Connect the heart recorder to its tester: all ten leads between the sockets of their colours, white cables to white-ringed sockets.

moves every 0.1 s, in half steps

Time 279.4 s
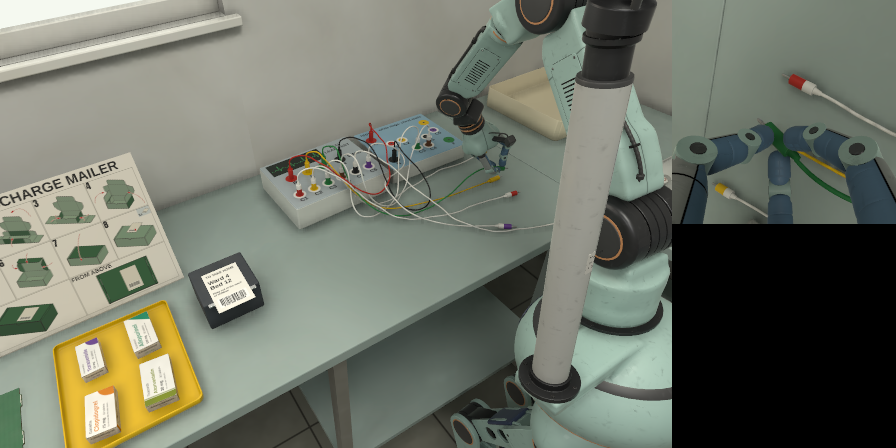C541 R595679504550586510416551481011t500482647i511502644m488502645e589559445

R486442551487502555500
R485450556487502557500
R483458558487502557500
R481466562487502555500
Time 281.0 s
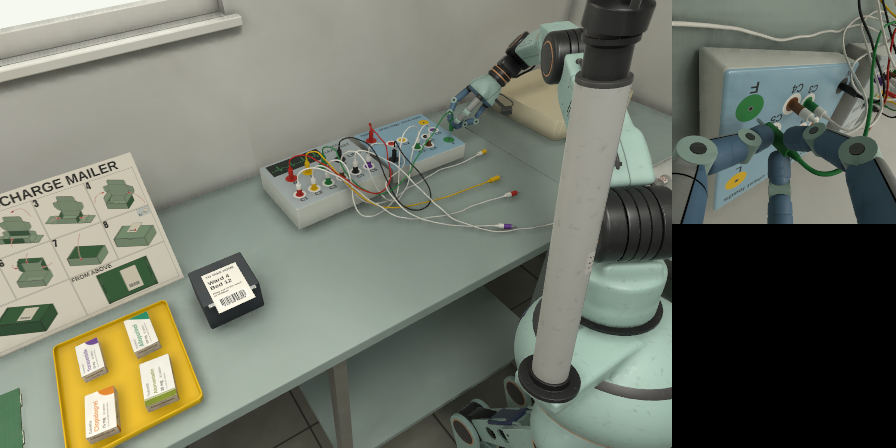C541 R576671551429568482432427490011t500482647i511502644m488502645e615599480

hold
hold
R498508500498500502500
R496514500
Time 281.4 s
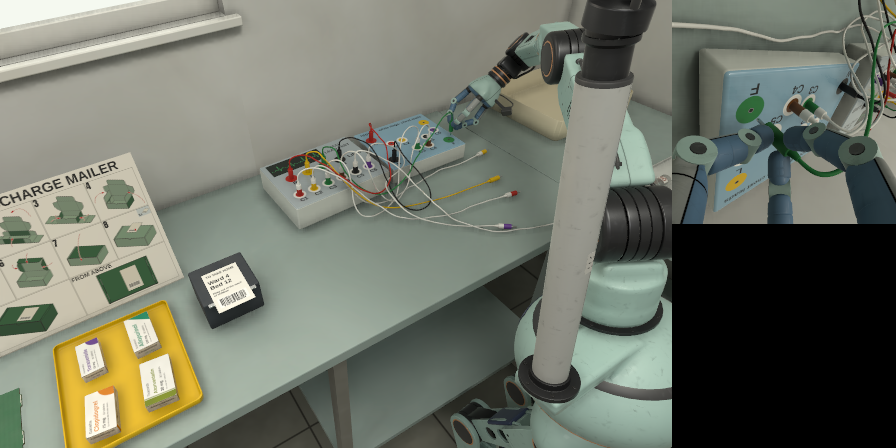C541 R576671551429568482432427490011t500482647i511502644m488502645e615600481

R496516500498500502500
R496512498498500502500
R498510498
R500508500
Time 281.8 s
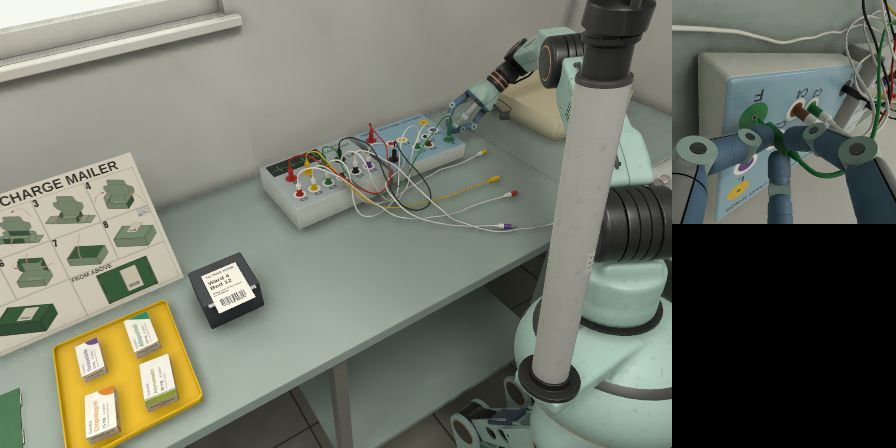C541 R575674551428567481434426491011t500482647i511502644m488502645e615602481

R502508500
R500508500
R500506500
hold
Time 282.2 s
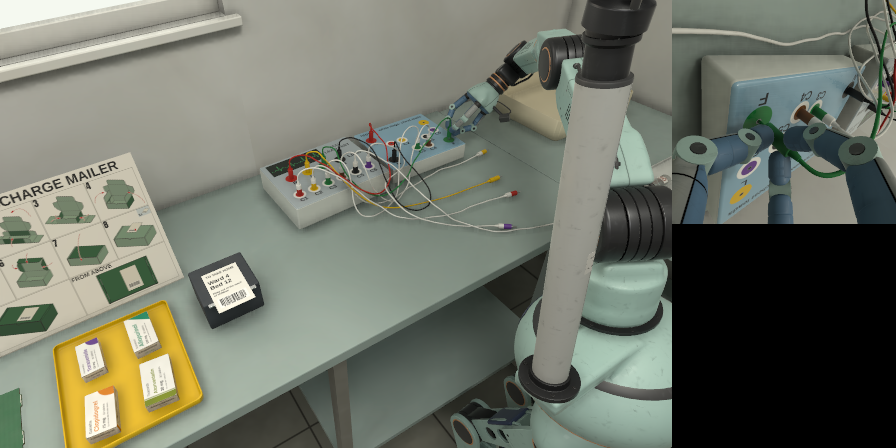C541 R575676551428567481434426491011t500482647i511502644m488503645e615603482

hold
hold
R500506500
R502510500
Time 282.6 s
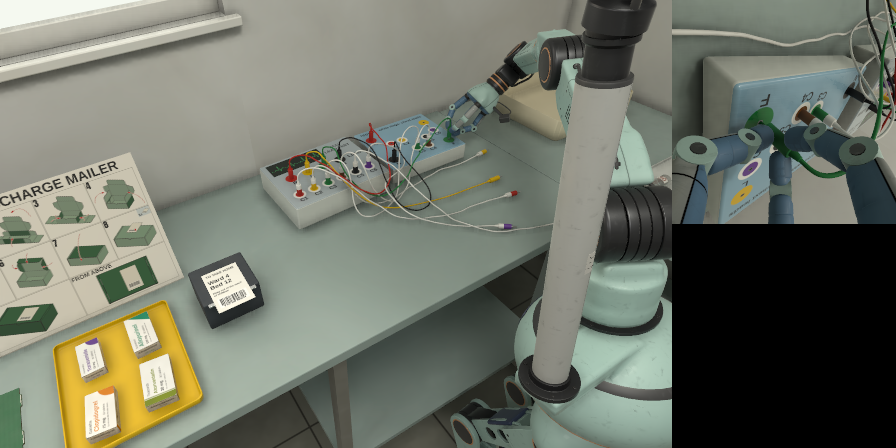C541 R575676551428567481434426491011t500482647i511503644m488504645e615603482

R502512502
R502512502
R500508500
hold
